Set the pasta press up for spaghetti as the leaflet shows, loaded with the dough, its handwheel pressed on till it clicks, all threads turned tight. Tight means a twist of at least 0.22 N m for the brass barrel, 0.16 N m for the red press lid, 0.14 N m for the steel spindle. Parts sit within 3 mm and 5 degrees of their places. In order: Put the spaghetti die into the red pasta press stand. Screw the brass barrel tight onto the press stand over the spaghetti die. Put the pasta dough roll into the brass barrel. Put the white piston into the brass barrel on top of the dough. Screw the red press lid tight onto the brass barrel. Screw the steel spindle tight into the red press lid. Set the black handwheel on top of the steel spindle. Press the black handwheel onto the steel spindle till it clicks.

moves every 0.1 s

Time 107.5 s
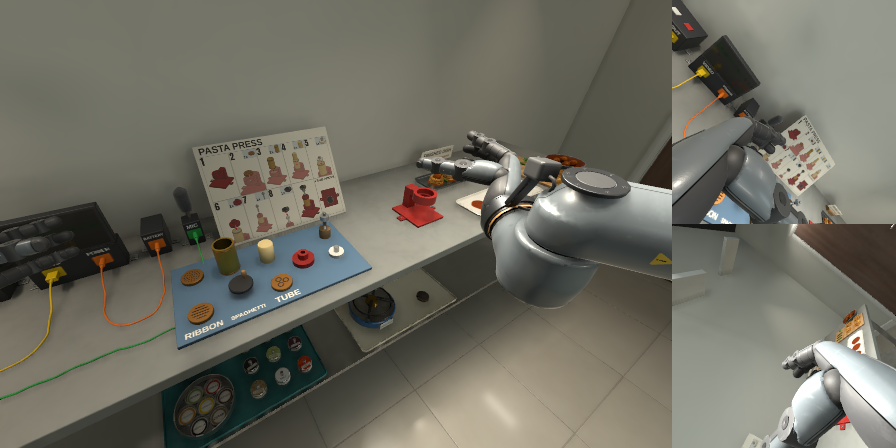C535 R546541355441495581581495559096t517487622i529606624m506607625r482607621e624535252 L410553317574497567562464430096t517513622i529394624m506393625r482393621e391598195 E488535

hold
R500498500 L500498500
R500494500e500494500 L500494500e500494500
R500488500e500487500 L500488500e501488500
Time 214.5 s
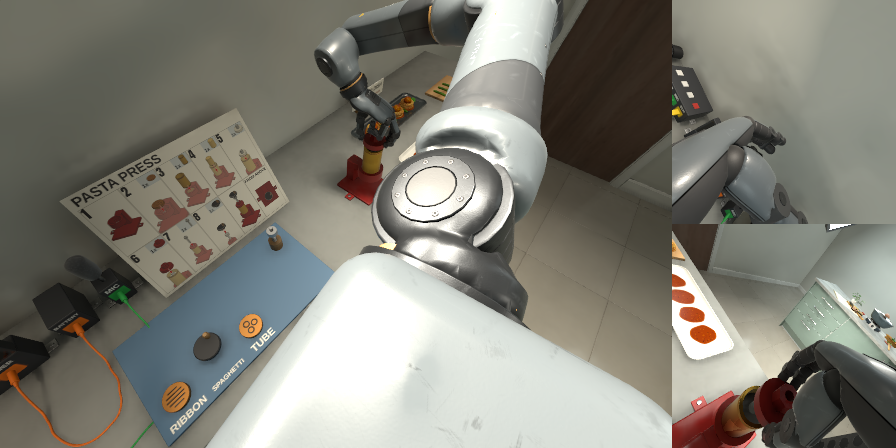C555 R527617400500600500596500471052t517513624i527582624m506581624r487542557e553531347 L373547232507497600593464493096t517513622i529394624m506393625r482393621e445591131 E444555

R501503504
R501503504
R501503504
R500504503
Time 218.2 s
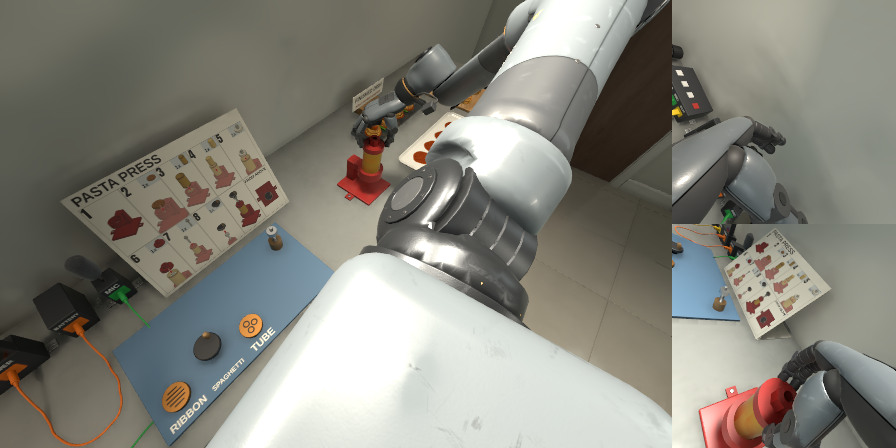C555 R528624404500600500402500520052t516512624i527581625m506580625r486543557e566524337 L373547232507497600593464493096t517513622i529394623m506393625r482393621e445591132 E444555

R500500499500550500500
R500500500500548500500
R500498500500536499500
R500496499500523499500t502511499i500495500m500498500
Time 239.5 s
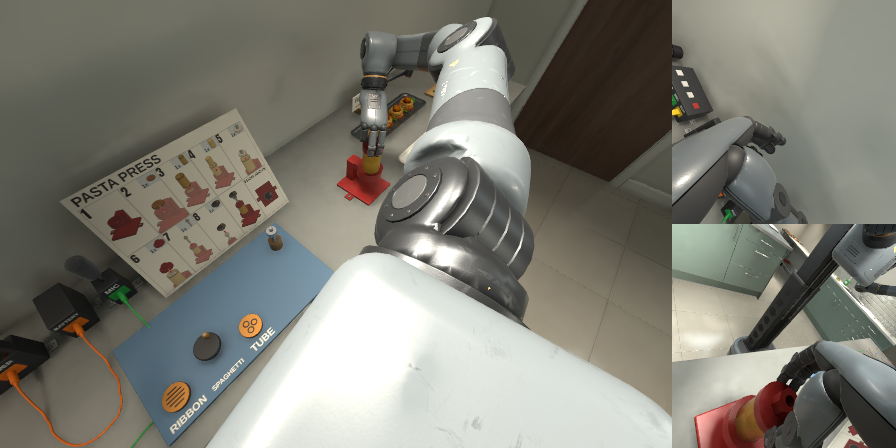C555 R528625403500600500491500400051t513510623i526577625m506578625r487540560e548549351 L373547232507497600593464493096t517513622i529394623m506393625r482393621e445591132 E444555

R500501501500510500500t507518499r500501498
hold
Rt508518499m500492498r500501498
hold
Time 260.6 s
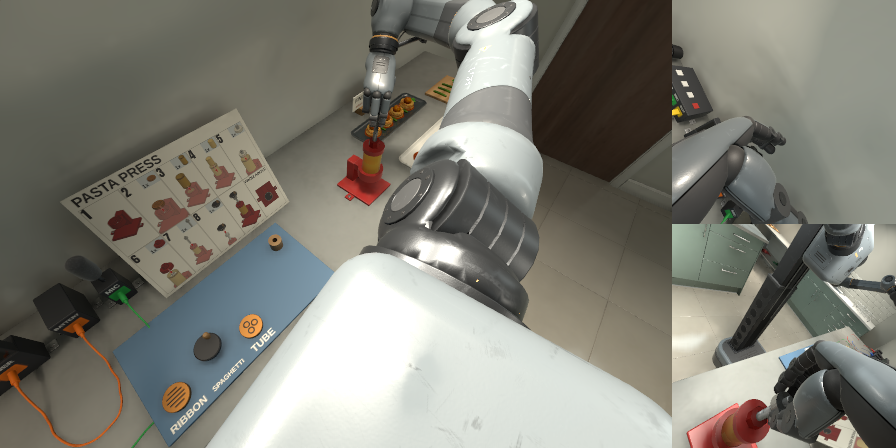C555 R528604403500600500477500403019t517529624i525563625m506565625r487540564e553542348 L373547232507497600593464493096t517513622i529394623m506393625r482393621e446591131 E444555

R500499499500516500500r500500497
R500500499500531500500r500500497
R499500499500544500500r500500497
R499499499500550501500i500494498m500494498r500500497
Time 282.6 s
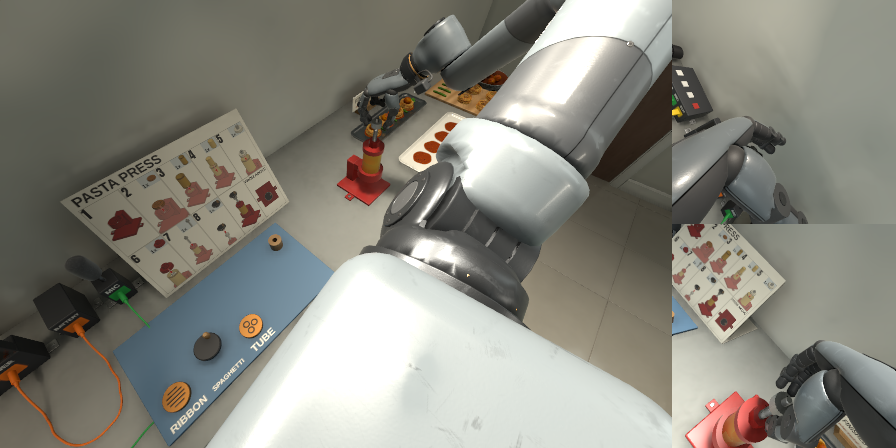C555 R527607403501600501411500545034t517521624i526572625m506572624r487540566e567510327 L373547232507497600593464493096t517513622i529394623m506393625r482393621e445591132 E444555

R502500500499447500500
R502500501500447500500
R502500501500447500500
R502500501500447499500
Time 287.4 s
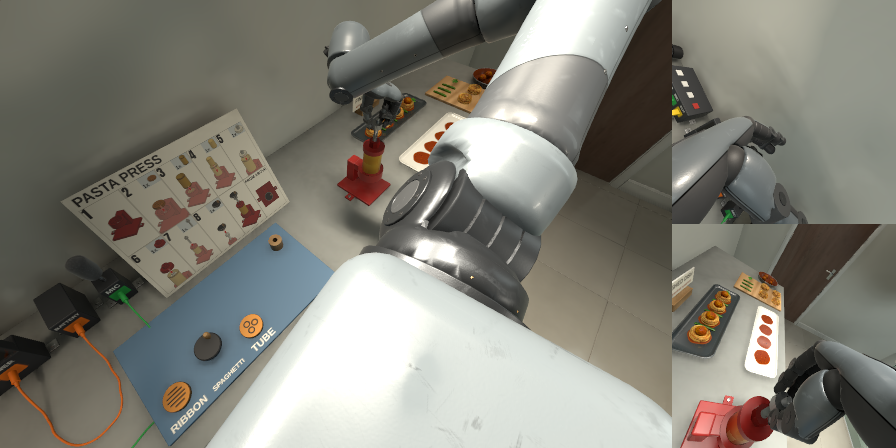C555 R528608404499600501593501536018t517528624i525563625m506564624r487542557e563520337 L373547232507497600593464493096t517513622i529394623m506393625r482393621e446591131 E444555

R501501500499552499500 L501500499
R501501499499551499500
R501501499499534500500
R501501499499513500500
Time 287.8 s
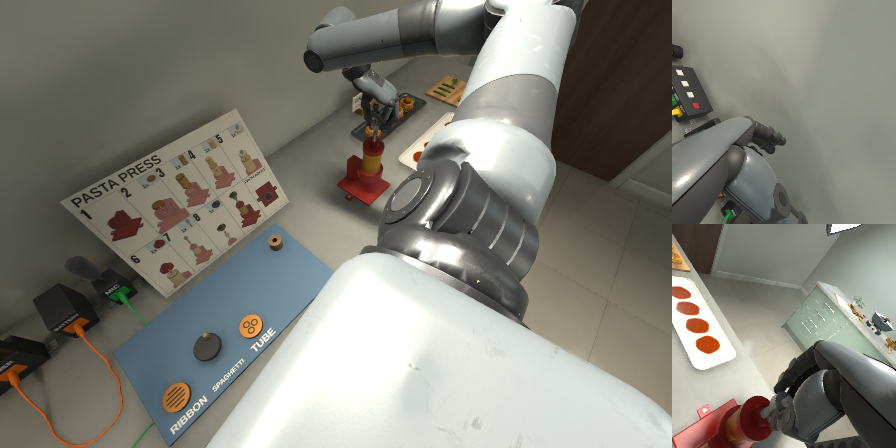C555 R528608404500600500595500469018t517528624i525563625m506564624r487542557e557532345 L373547232507497600593464493096t517513622i529394623m506393625r482393621e446592131 E444555

hold
hold
R500500499500500500500
hold
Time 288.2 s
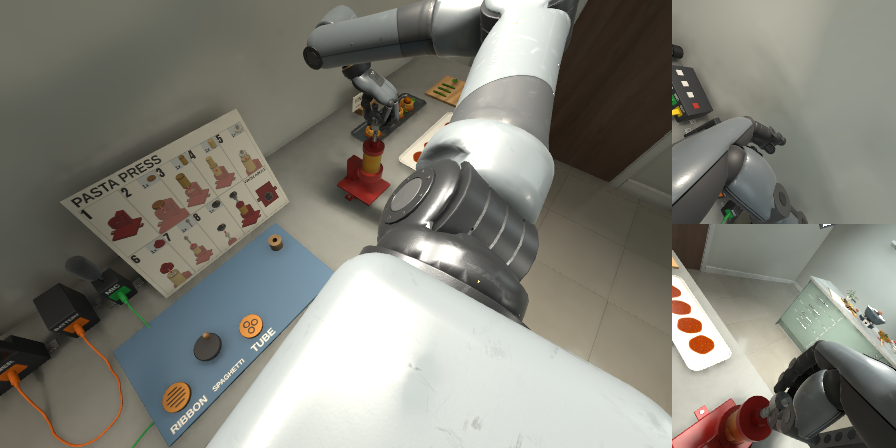C555 R528608404500600500594500466018t517528624i525563625m506564624r487542557e557533345 L373547232507497600593464493096t517513622i529394623m506393625r482393621e446592131 E444555

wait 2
Rt501515496r500501499
R501500499500498500500t500507498i500496499m500497499
R501500499500497500500t500499500i500501500m500501500r500499500
R501500500501494500500r500499501
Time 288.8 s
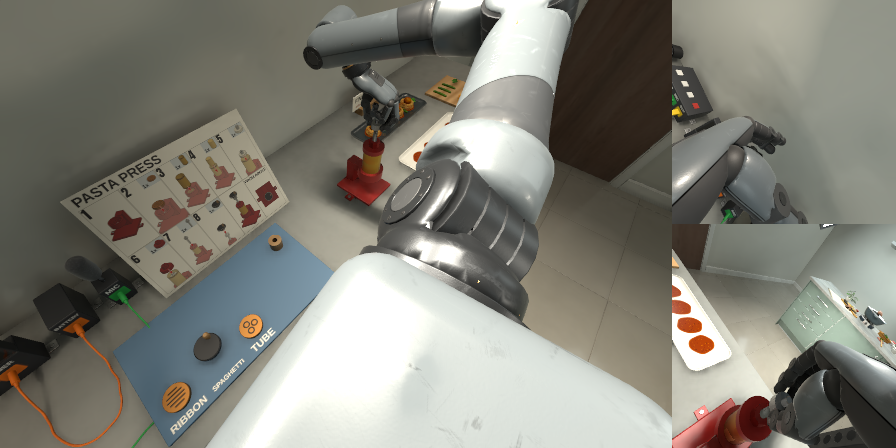C555 R528608404500600500594500467020t517527624i525563625m506565624r486542557e557533345 L373547232507497600593464493096t517513622i529394623m506393625r482393621e446592131 E444555

R500500500501487500500t500499500i500502500m500502500
R500500500501471500500t500498500i500502500m500502500
R500500500501455500500t500497500i500503500m500503500
R500499499501447500500t499495500i501507500m500506500r500499504
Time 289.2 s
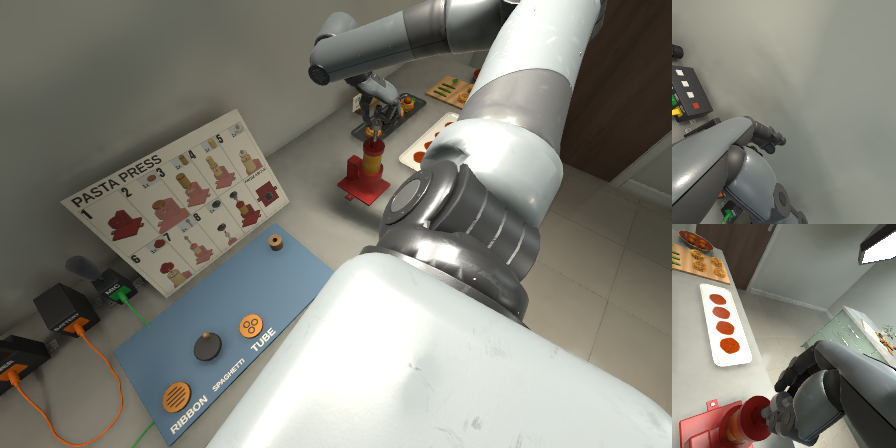C555 R528608404500600500600500508025t518525624i525566625m506567624r487542557e561526341 L373547232507497600593464493096t517513622i529394623m506393625r482393621e446592131 E444555

R500499499501446500500m500504500r500499505
R500499499501446500500t499498500m500503500r500499506
R499499500501447500500r500499505
R499500500501447500500
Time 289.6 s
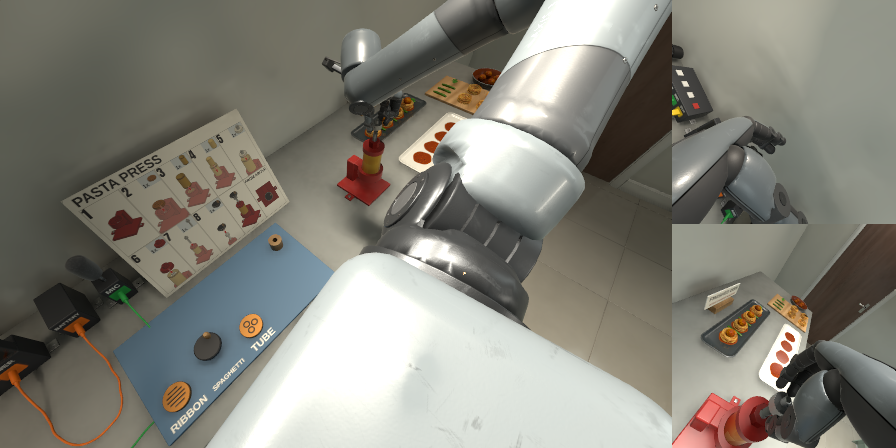C555 R527608404500600500563500578034t517521624i526572625m506572624r487540564e564509329 L373547232507497600593464493096t517513622i529394623m506393625r482393621e446592132 E444555

R500500500501446500500r500500502
R500499499500446501500
R500499499500446501500r500500501
R501499499501446500500
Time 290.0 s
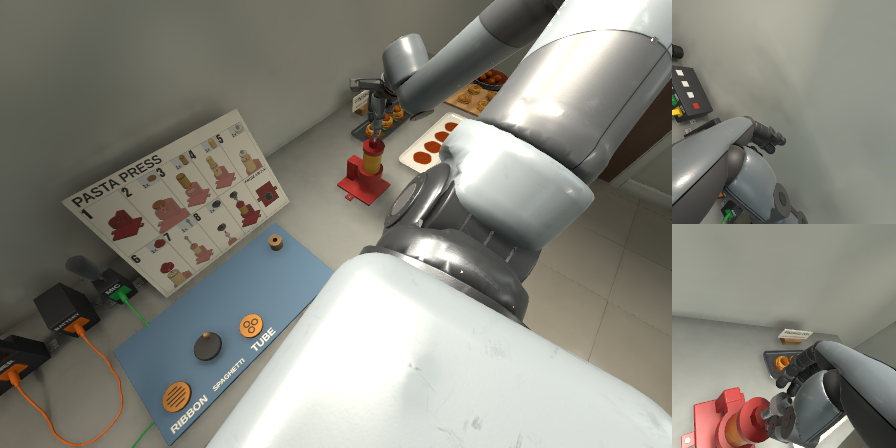C555 R527608404500600500497500600034t517521624i526572625m506572624r487540566e565502320 L373547232507497600593464493096t517513622i529394623m506393625r482393621e446592132 E444555

R502500499500446500500
R502500500500446501500
R502500500500446501500
R501500500500446500500
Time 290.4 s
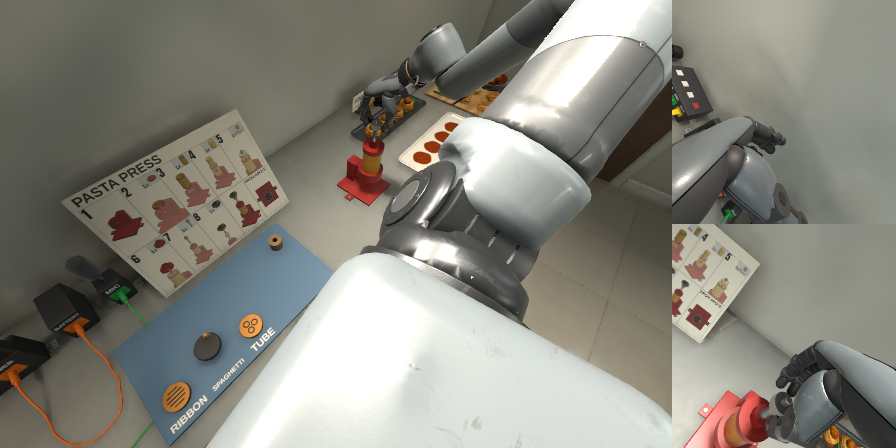C555 R527608403500600500419500558034t517521624i526572625m506572624r487540567e568508323 L373547232507497600593464493096t517513622i529394623m506393625r482393621e446592132 E444555

R501500500500447500500
R501500501500447501500
R502500501500446500500
R502500501500446500500
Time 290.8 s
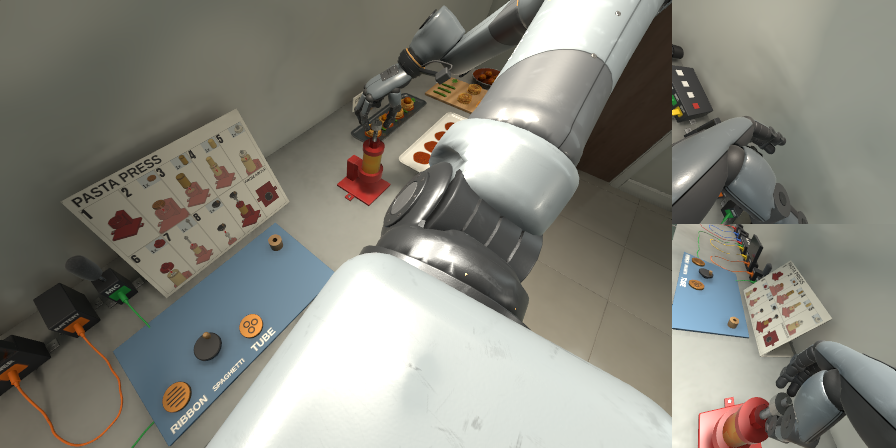C555 R527608403500600500402500481034t517521624i526572625m506572624r487540567e565521335 L373547232507497600593464493096t517513622i529394623m506393625r482393621e446592132 E444555

R502500501500447500500
R501500501500447499500
R501500501500447499500
R500499501500447499500
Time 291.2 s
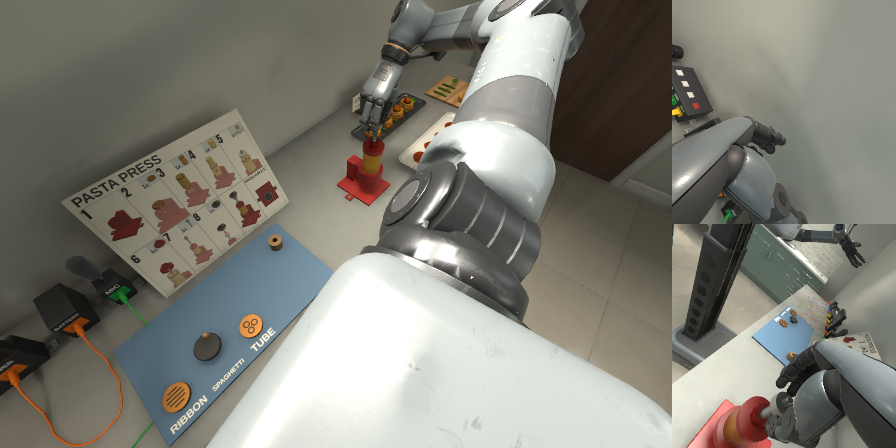C555 R528608403500600500446500416034t517521624i526572625m506572624r487540567e558538346 L373547232507497600593464493096t517513622i529394623m506393625r482393621e446592131 E444555

R500499501500451499500
R500499501500469499500
hold
hold
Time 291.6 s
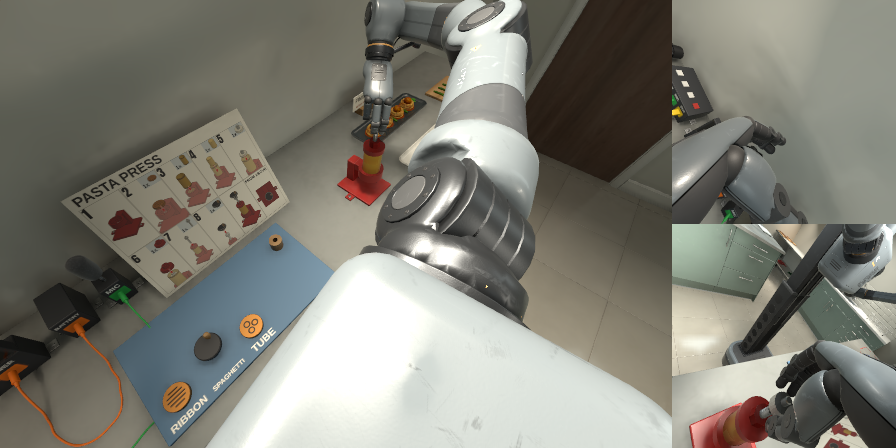C555 R528608403500600500491500400034t517521624i526572625m506572624r487540567e552543349 L373547232507497600593464493096t517513622i529394623m506393625r482393621e446592131 E444555

R501500500500500500500
hold
Rt500503500i500496500m500498500
Rt500506500i499494500m500495500 L499500500
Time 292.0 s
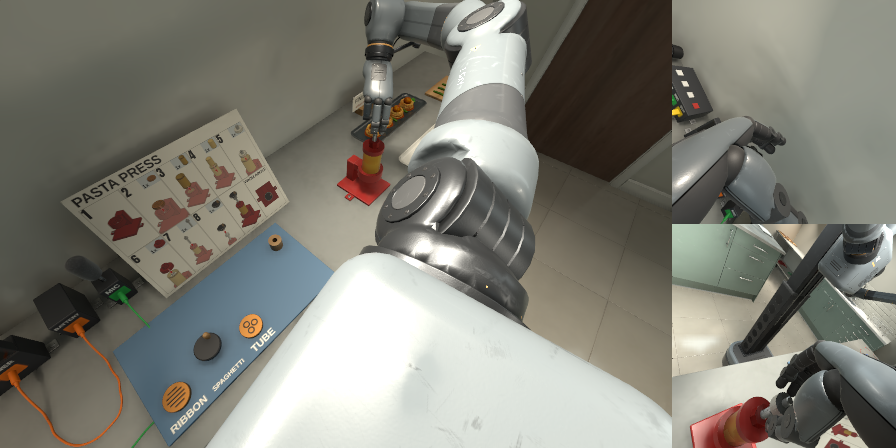C555 R528608403500600500491500400033t517522624i526572625m506572624r487540567e551543350 L373547232507497600593464493096t517513622i529394623m506393625r482393621e446592131 E444555

Ri499494500
Rt500505500i499494500m500495500
Rt500499500i499494500m500495500
Rt500499500i499494500
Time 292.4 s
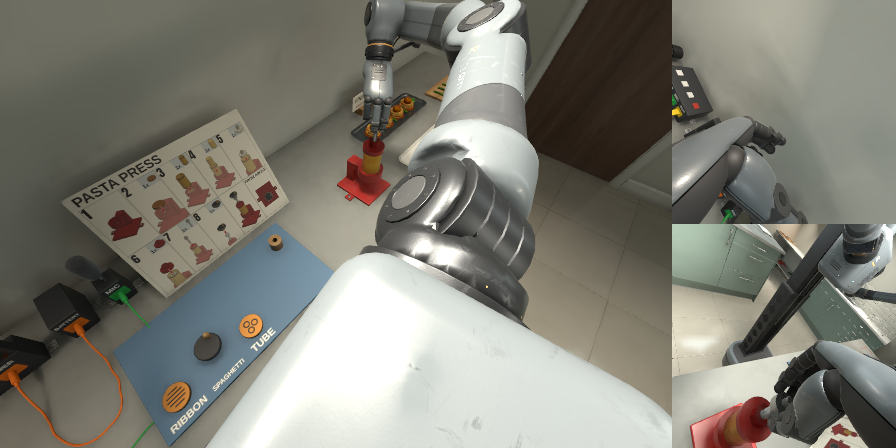C555 R528608403500600500491500400022t516526624i525564625m506566625r487540567e551543350 L373547232507497600593464493096t517513622i529394623m506393625r482393621e446592131 E444555

Rt500502499i500498499m500500499
Rt501511498i500495498m500497499r500500499
Rt502519495i499492497m500493497r500500497
Rt502517496
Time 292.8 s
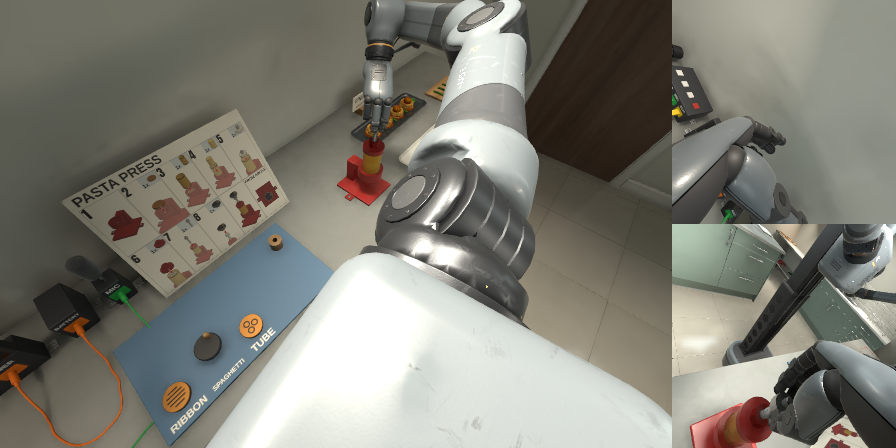C555 R528608403500600500491500400019t516528623i525562625m506565624r487540565e551543350 L373547232507497600593464493096t517513622i529394623m506393625r482393621e446592131 E444555

R499499500500501500500i499491497r500500497
R499499499500507500500m500493497r500500497
R500500499500515500500m500492497r500500497
R500500499500527500500t502517495i499490497r500500497
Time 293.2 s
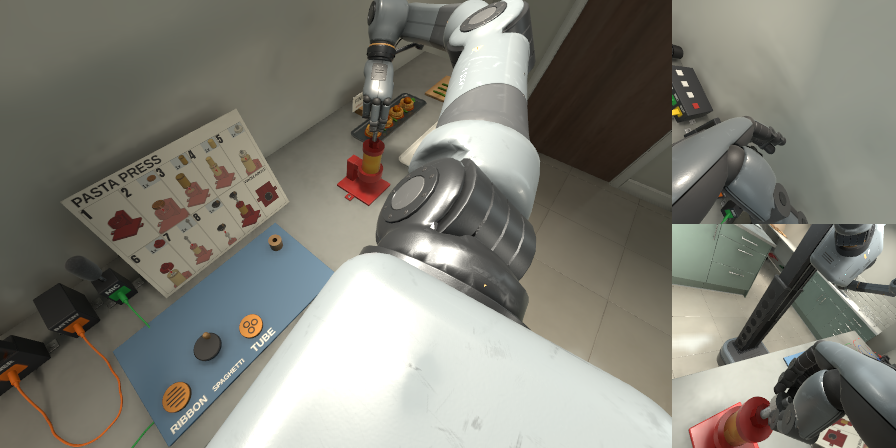C555 R528608403500600500479500402018t516528624i525562625m506564624r487540561e552542349 L373547232507497600593464493096t517513622i529394623m506393625r482393621e446592131 E444555

R499500499500537500500t502518495r500500497
R499500500500541501500m500492497
R499500500500542501500t502520494i499489497m500491497r500501498
R499500500500542500500t502521493i499488496m500490496
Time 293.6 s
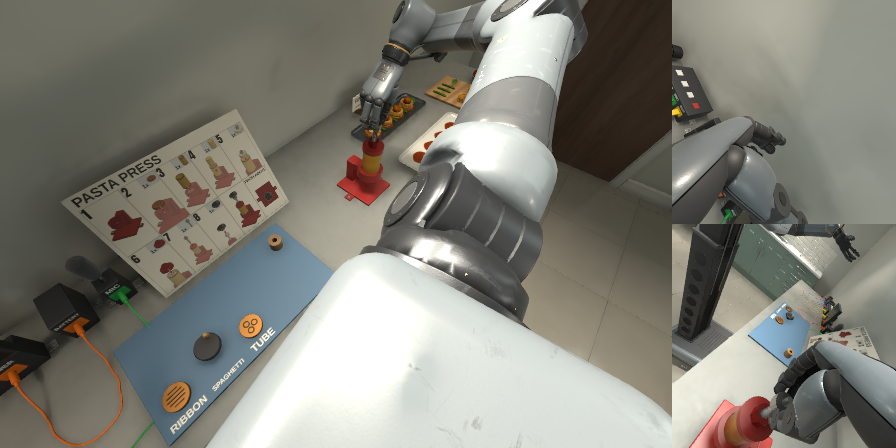C555 R528608403500600500434500425018t516529623i525562625m506565624r487540559e560534344 L373547232507497600593464493096t517513622i529394623m506393625r482393621e445592132 E444555

R499500500500540500500t503521493r500501499
R499500501500534501500r500501499
R499500502500527501500r500501499
R499500502500523501500e505483488
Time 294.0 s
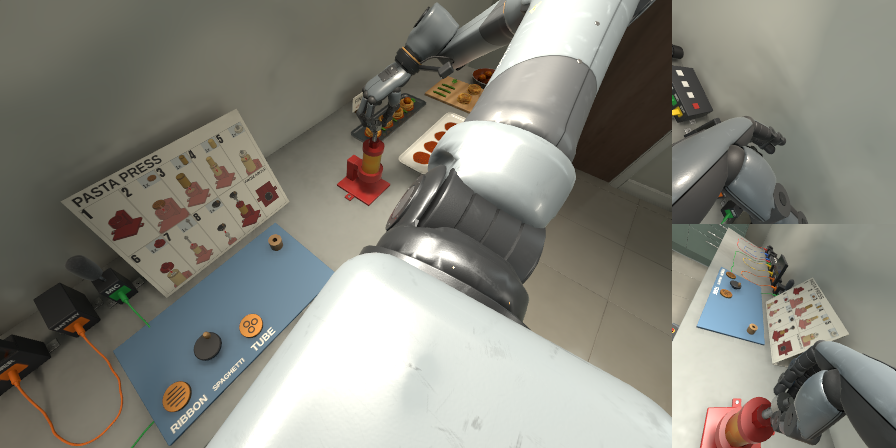C555 R528609403501600499403500475018t513528623i525561624m506565624r487542557e564522337 L373547232507497600593464493096t517513622i529394623m506393625r482393621e446592132 E444555

R499500502500522500500t507522493m500489496r500501499
R499500503501517500500
R500500503501511500500t509522493i499491497
R500499503501508500500
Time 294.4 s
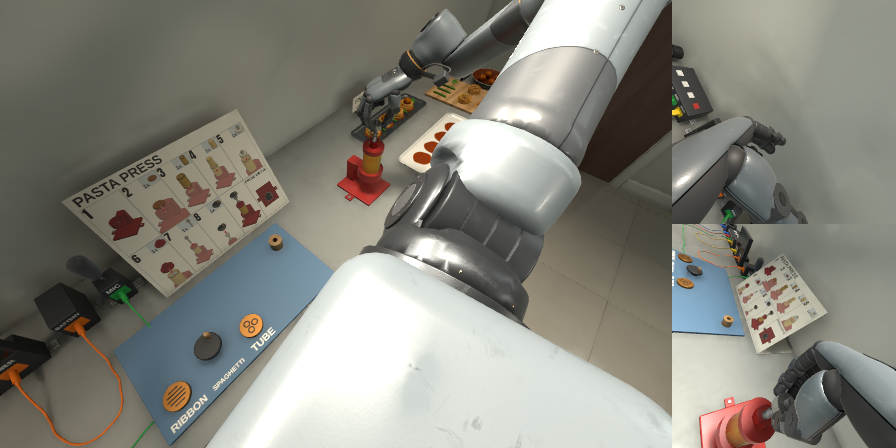C555 R528609403500600499400500501017t513529623i525560624m506566624r486543556e565516333 L373547232507497600593464493096t517513622i529394623m506393625r482393621e446592132 E444555

R500501501500497500500
hold
hold
hold
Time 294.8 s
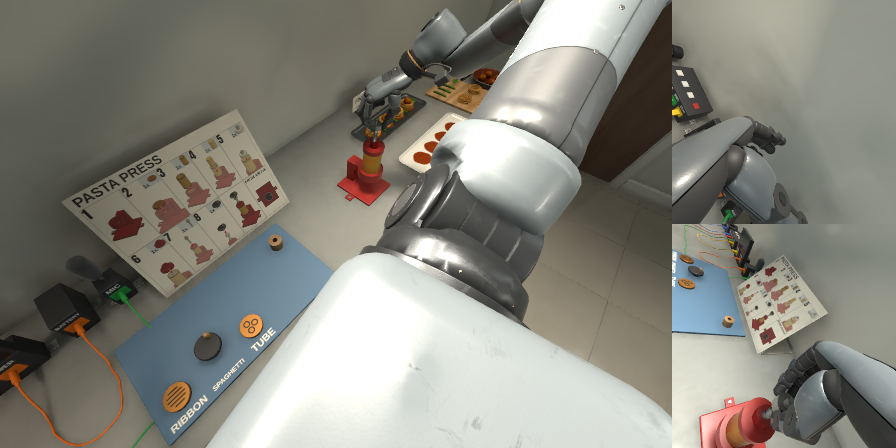C555 R528609402500600499400500498017t514529623i525560624m506566624r486543556e565517333 L373547232507497600593464493096t517513622i529394624m506393625r482393621e446592132 E444555

hold
R500501501500506500500
R500501501501511500500t509522493m500488495
R500501501501508500500
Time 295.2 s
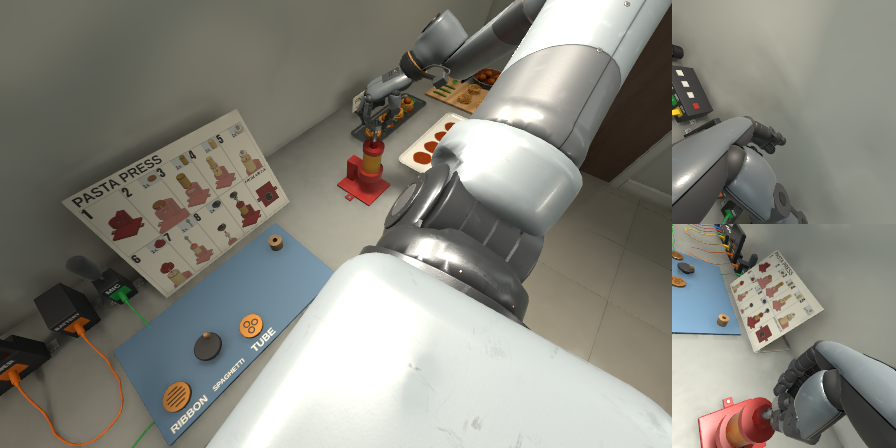C555 R528609402500600500400500506017t514529623i525560624m506566624r486543556e566515332 L373547232507497600593464493096t517513622i529394623m506393625r482393621e446592132 E444555

hold
Rt504520493m500487495
hold
Rt502519494
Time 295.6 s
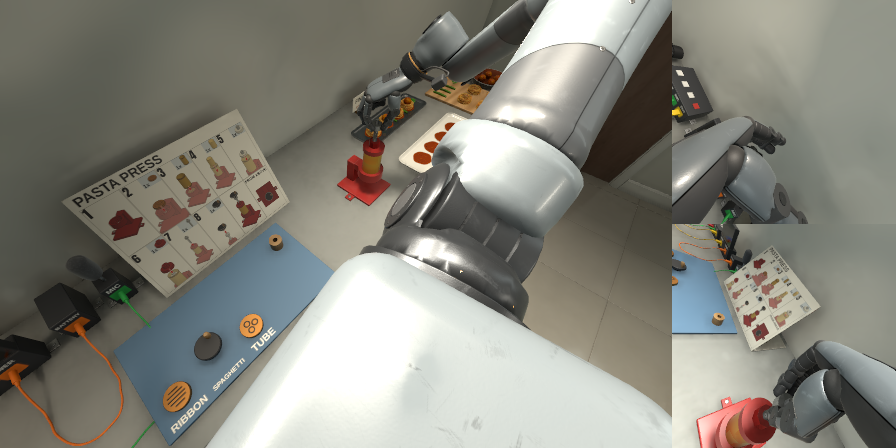C555 R528609402500600500400500508015t520531623i525559624m506566624r486543556e566514332 L373547232507497600593464493096t517513622i529394623m506393625r482393621e446592132 E444555

hold
R500501501
Rt501519493
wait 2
Rt501516495i500494498m500489496
Rt500507498i500497499m500495498
Rt500499500i500501500m500501500
Rt500499500i500501500
Rt500499500i500502500m500501500
Rt500498500i500502500m500502500
Rt500496500i500505500m500504500r500500501
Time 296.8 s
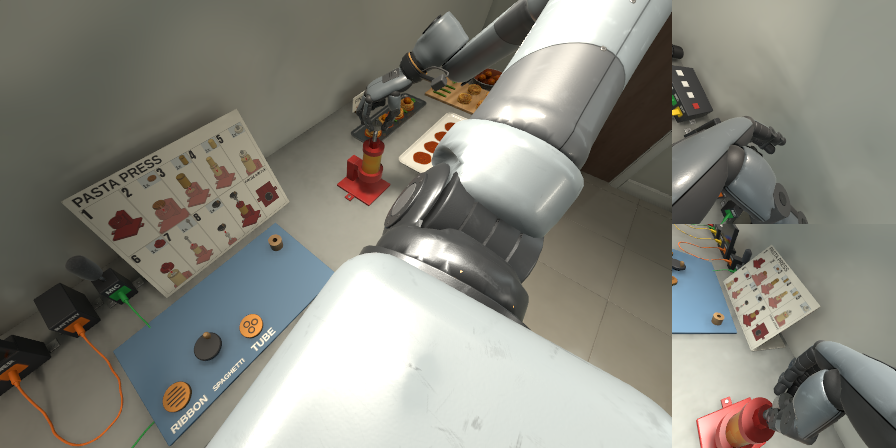C555 R528609402500600500400500508020t519528623i525562624m506568624r486543556e566514331 L373547232507497600593464493096t517513622i529394623m506393625r482393621e446592132 E444555

Rt499490500i501513500m500508500r500499505
R500500500t499493500i501513500m500506500r500497506
Rt499496500i501507500m500502500r500498507
Rt499499500i500501500m500499500r500499505
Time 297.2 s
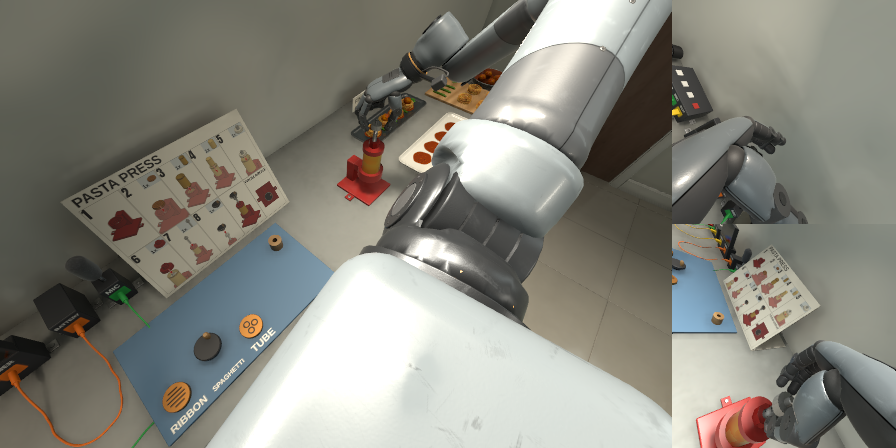C555 R528609402500600500400500508037t518520623i526574624m506575624r487541561e566514331 L373547232507497600593464493096t517513622i529394623m506393625r482393621e446592131 E444555

Rr500500504
hold
hold
R500499502500494500500i500501500r500500501
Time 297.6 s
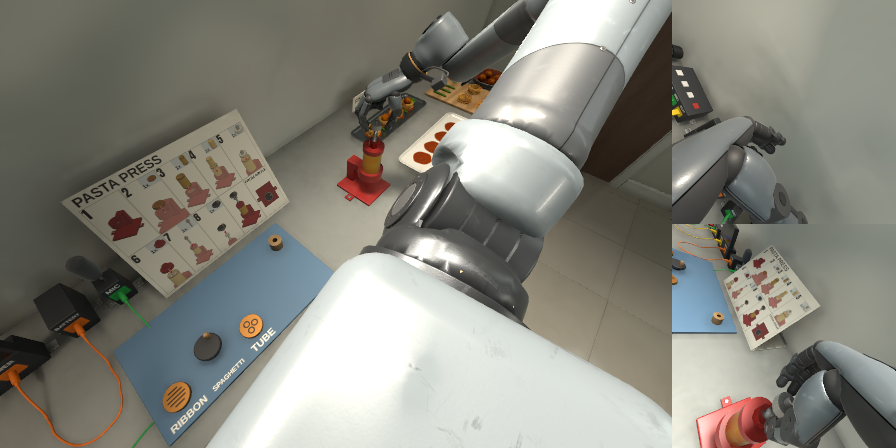C555 R528609402500600500400500507037t517520623i526574624m506574624r487540566e566514331 L373547232507497600593464493096t517513622i529394623m506393625r482393621e446592132 E444555

R500498504500488500500t500506500i500498500m500497500r500500499
R501499504500486500500t500501500i500499500m500498500r500500501
R501500502500486500500t500505500i500497500m500497500r500500499
R500500500500491500500t500499500i500499500m500501500r500500501
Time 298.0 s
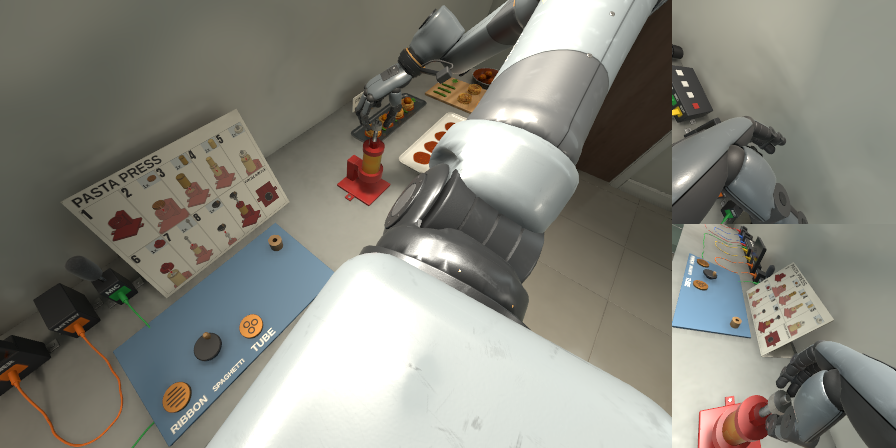C555 R528609403500600500401500487031t517524623i526572624m506571624r487540566e565519335 L373547232507497600593464493096t517513622i529394623m506393625r482393621e446592131 E444555

R500500499m500501500
hold
hold
Rt500502500i500498500m500497500
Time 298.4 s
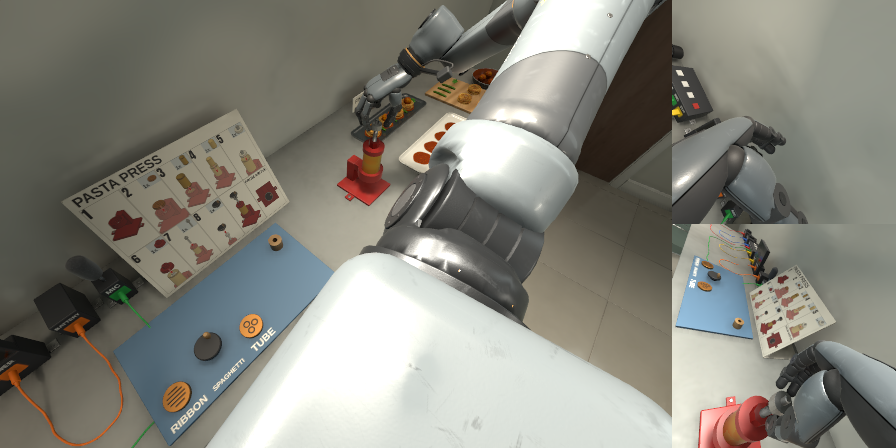C555 R528608403500600500401500486033t517522623i526572624m506572624r487540567e565520335 L373547232507497600593464493096t517513622i529394623m506393625r482393621e446592132 E444555

Rt500504500i500496500m500495500
Rm500495500
Rt500504500i500496500m500495500
Ri500496500m500495500
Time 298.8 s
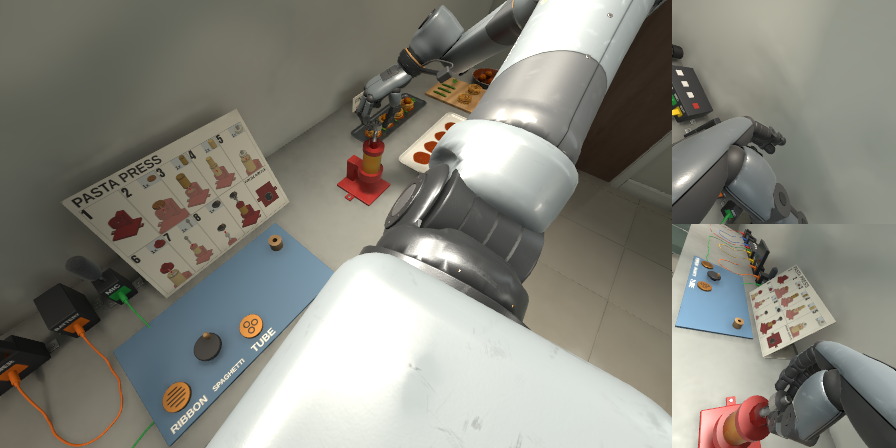C555 R528609403500600500401500486024t517526623i525567624m506567625r487540567e565519335 L373547232507497600593464493096t517513622i529394623m506393625r482393621e446592131 E444555

Rt500503500i500496500m500495500
Rt500498500i500496500m500500499
Rt500504499i500499500m500498499r500500499
Rt501514496i500495498m500493497r500500497
Rt501518495i500494498m500492497
R500500500500501500500i499493498r500500497
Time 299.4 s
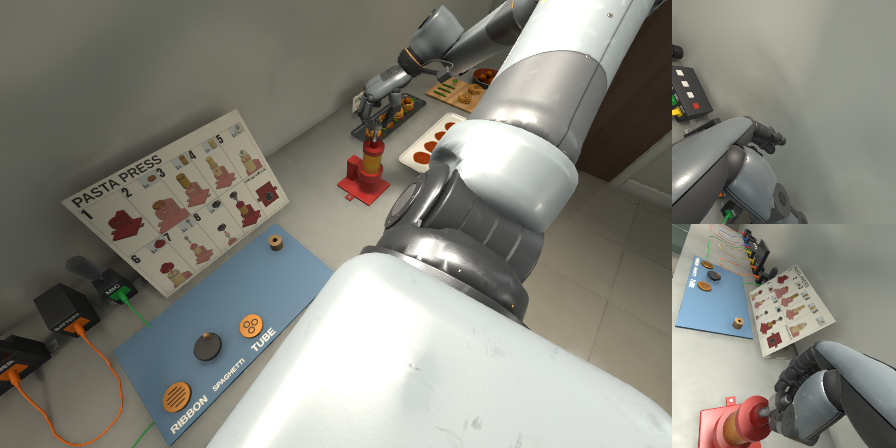C555 R528609403500600500401500486019t517528623i525565624m506564624r487540565e565520335 L373547232507497600593464493096t517513622i529394623m506393625r482393621e446592131 E444555

R500499500500506500500i499492498m500492497r500500497
R500499500500511500500r500500497
R500499500500513500500r500500497
R500500501500514500500t503517496m500491497r500500497
